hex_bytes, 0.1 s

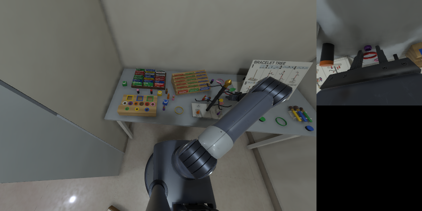R 613 724 547, 5 77 64, -100 1 7, 40. Base. Camera 742, 0 84 54, 100 0 0

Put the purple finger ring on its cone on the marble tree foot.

8038097FE800800800D70800800800
